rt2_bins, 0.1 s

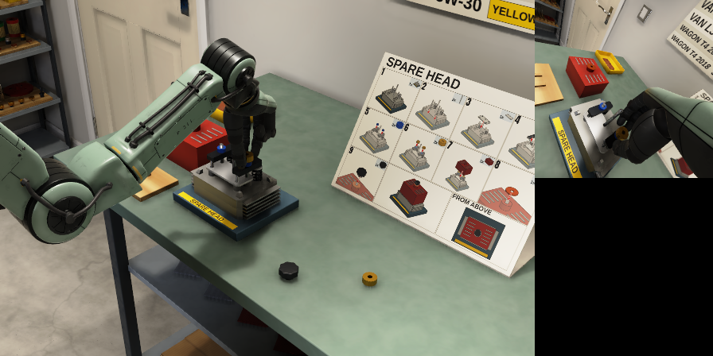R 710 -55 139, 0 -1 -100, 95 32 0, 28, tips 19 32 148, 31 80 150, 8 80 150, -13 49 80. Base. Camera -168 -759 785, 68 51 -53, 59 -80 0

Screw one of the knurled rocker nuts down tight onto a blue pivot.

0 128 128 128 129 128 154 211 128 128 128 128 128 128 128 128 128 128 128 128 128 128 128
